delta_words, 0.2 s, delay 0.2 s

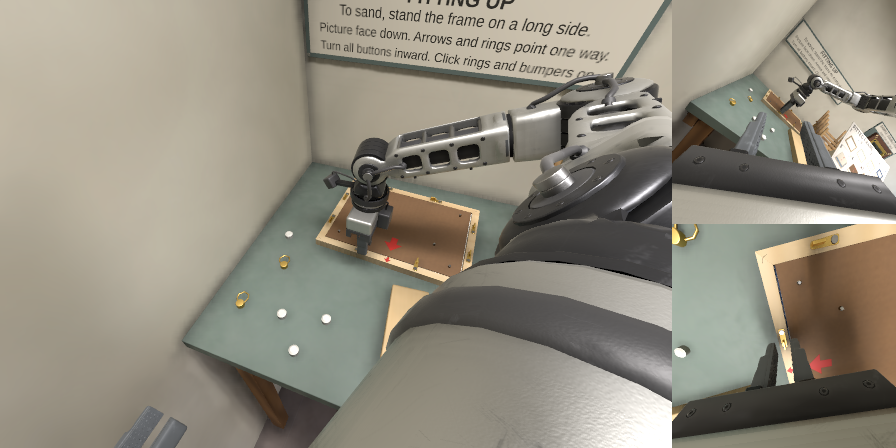R 61 495 419, 0 100 0, 38 0 92, 19. L -191 388 71, 37 0 93, 78 -55 -31, 49. Base. Head -47 46. Camera 540, 0 72 70, 100 0 0

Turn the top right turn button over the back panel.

R down 13 tipaway 0 close 19 L right 0 B500500500
